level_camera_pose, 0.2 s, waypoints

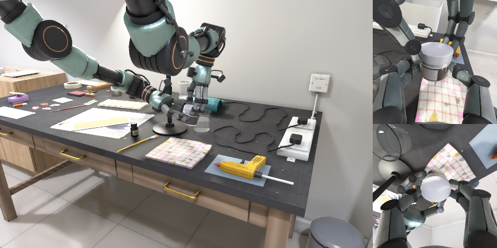R 19 263 832, -24 97 1, 30 8 -95, 49, tips 0 -33 145, 12 34 146, -12 33 146. L 5 296 834, 84 38 -38, -38 -8 -92, 50, tips 0 34 145, 12 -34 147, -12 -34 146. Camera 406, 0 36 93, 100 0 0
R505566458476597501530508405049t500500500i500500500m500500500 L501574459584538462462492408050t500500500i500500500m500500500

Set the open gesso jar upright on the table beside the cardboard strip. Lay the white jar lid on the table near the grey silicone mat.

R504565458476597501566517427036t500531489i500474493m500475493 L501574459584538462462492408036t500469489i500525493m500525494
